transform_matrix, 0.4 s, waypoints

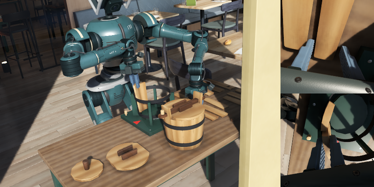R 310 -62 172, 8 6 -100, 86 51 10, 11. L 493 169 24, 0 0 -100, 0 -100 0, 48. Base. Camera 1504 -810 756, -77 49 -41, 58 81 -11
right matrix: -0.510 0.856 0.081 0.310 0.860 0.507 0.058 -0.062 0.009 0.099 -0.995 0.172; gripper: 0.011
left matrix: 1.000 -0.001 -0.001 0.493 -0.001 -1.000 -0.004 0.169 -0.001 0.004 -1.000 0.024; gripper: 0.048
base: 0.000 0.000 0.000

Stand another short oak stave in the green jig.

right matrix: -0.503 0.861 0.081 0.309 0.864 0.500 0.057 -0.061 0.009 0.099 -0.995 0.162; gripper: 0.024
left matrix: 1.000 -0.012 0.004 0.493 -0.012 -1.000 -0.008 0.169 0.004 0.008 -1.000 0.013; gripper: 0.008
